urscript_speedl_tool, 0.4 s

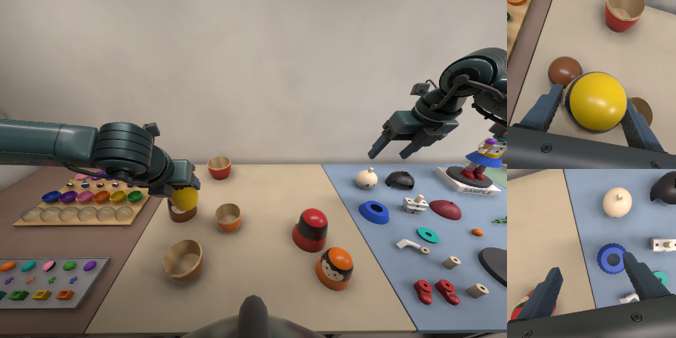R 362 231 390, 1 94 35, 100 0 -1, 75. L -185 289 326, -3 82 57, 100 1 3, 69. Base. Head 0 36. Camera 1256, 0 59 81, 100 0 0

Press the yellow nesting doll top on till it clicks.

speedl(in_tool([0.000, 0.000, 0.000, 0.00, 0.00, 0.00]), a=5) # right
rq_move(80) # right
speedl(in_tool([-0.069, 0.017, 0.010, -0.05, 0.01, 0.03]), a=5) # left
rq_move(120) # left
set_base([0.000, 0.000, 0.000])
set_head([0.00, 0.00])
